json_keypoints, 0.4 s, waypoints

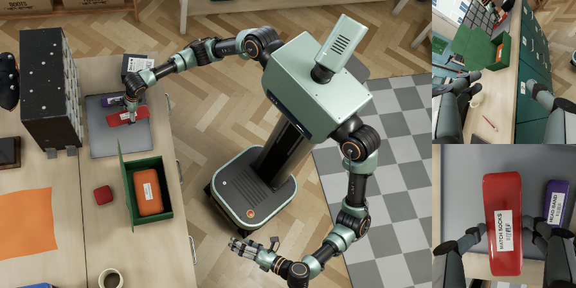R 502 -497 69, 21 -8 -98, -31 -95 1, 58, tips 0 -38 145, 12 37 146, -12 37 146. L 511 224 231, 20 -85 -48, -64 26 -72, 75, tips 0 47 145, 12 -45 147, -12 -45 147. Base. Camera 858 254 1652, -33 -24 -91, -76 64 11
{"right": {"points": [476.8, -487.9, 186.5, 513.9, -460.0, 69.2, 489.5, -533.9, 69.7], "thumb": [0.0, -37.7, 145.1], "index": [11.5, 37.2, 146.5], "middle": [-11.5, 37.2, 146.4]}, "left": {"points": [486.8, 326.5, 288.5, 480.4, 236.2, 196.5, 541.0, 211.8, 265.1], "thumb": [0.0, 46.6, 145.2], "index": [11.5, -45.2, 146.7], "middle": [-11.5, -45.2, 146.7]}, "base": [0.0, 0.0, 0.000]}

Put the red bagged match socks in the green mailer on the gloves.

{"right": {"points": [485.7, -394.6, 226.9, 508.0, -360.8, 109.6, 515.3, -423.5, 109.9], "thumb": [0.0, -23.0, 142.1], "index": [11.5, 25.8, 144.5], "middle": [-11.5, 24.7, 144.3]}, "left": {"points": [486.9, 326.9, 288.3, 480.4, 236.6, 196.2, 541.4, 212.1, 265.2], "thumb": [0.0, 46.7, 145.1], "index": [11.5, -45.2, 146.9], "middle": [-11.5, -45.2, 146.9]}, "base": [-0.1, 0.0, 0.000]}
